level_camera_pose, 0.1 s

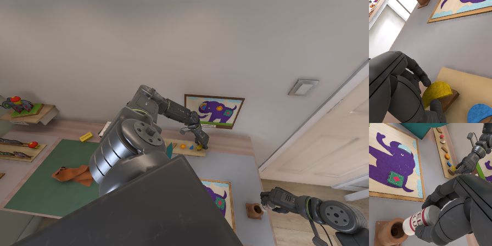R 320 590 100, 0 100 0, -75 0 66, 22, tips 13 21 104, 20 55 105, 5 56 105, -9 36 47, -18 35 42. L 98 709 429, 0 100 0, -76 0 65, 13, tips 14 -21 91, 14 -56 92, 5 -37 56, -8 -34 50, -18 -34 45. Base. Head 59 49. Camera 745, 0 75 66, 100 0 0
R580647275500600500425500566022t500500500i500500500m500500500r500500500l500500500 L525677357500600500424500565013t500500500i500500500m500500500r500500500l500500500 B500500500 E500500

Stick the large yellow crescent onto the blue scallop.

R580647275500600500425500566007t500509498i500497499m501495498r500500501 L524675357500600500424500565009t500498499i500503499
